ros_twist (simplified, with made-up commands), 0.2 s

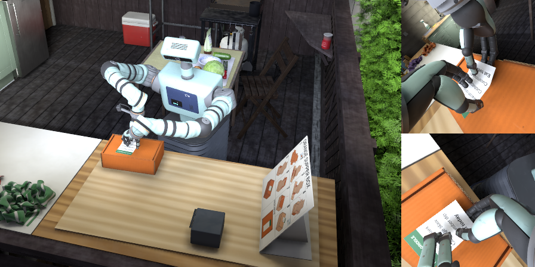R 542 -25 112, 57 16 -81, -74 -34 -58, 18, tips 13 25 104, 18 55 105, 3 55 105. L 583 7 113, -18 -2 -98, 7 100 -3, 37, tips 13 -15 104, 18 -65 105, 4 -64 106. Base. Camera 1849 991 1263, -74 -38 -56, -48 88 4

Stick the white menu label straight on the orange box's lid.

right_twist: {linear: {x: -0.002, y: -0.001, z: 0.000}, angular: {x: 0.00, y: 0.00, z: 0.00}}
right_gripper: {position: 0.017}
right_thumb: {thumb_x: 0.000, thumb_y: 0.000, thumb_z: 0.000}
right_index: {index_x: 0.000, index_y: 0.000, index_z: 0.000}
right_middle: {middle_x: 0.000, middle_y: 0.000, middle_z: 0.000}
left_twist: {linear: {x: 0.000, y: 0.004, z: -0.003}, angular: {x: 0.00, y: 0.00, z: 0.00}}
left_gripper: {position: 0.037}
left_thumb: {thumb_x: 0.000, thumb_y: 0.000, thumb_z: 0.000}
left_index: {index_x: 0.000, index_y: 0.000, index_z: 0.000}
left_middle: {middle_x: 0.000, middle_y: 0.000, middle_z: 0.000}
cmd_vel: {linear: {x: 0.000, y: 0.000}, angular: {z: 0.00}}
